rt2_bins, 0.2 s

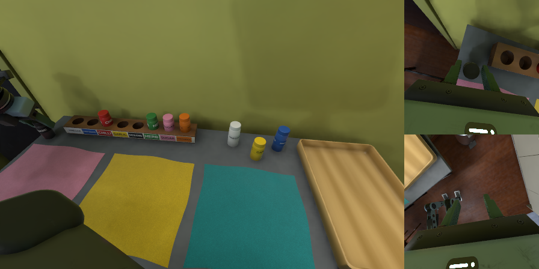R 366 -435 159, 0 0 -100, -1 -100 0, 54. L 364 702 54, 38 17 -91, 42 -91 1, 46. Base. Head 29 43. Camera 214 40 425, 64 35 -68, 48 -88 0

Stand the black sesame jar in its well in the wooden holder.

0 128 128 128 128 128 128 130 128 128 128 128 129 128 162 128 128 128 128 128
